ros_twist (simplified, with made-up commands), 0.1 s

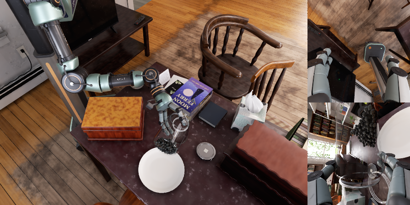R 512 -607 183, 32 -87 -37, -48 18 -86, 90, tips 0 -54 145, 12 53 146, -12 53 146. L 411 361 394, 0 0 -100, 0 -100 0, 126, tips 0 75 145, 12 -74 147, -12 -74 147. Camera 403 -1024 888, 4 62 -79, 99 -11 -4

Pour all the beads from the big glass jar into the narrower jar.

right_twist: {linear: {x: 0.014, y: 0.019, z: 0.002}, angular: {x: -0.40, y: 0.26, z: 0.00}}
right_gripper: {position: 0.075}
right_thumb: {thumb_x: 0.000, thumb_y: 0.000, thumb_z: 0.000}
right_index: {index_x: 0.000, index_y: 0.000, index_z: 0.000}
right_middle: {middle_x: 0.000, middle_y: 0.000, middle_z: 0.000}
left_twist: {linear: {x: 0.000, y: 0.000, z: 0.000}, angular: {x: 0.00, y: 0.00, z: 0.00}}
left_gripper: {position: 0.126}
left_thumb: {thumb_x: 0.000, thumb_y: 0.000, thumb_z: 0.000}
left_index: {index_x: 0.000, index_y: 0.000, index_z: 0.000}
left_middle: {middle_x: 0.000, middle_y: 0.000, middle_z: 0.000}
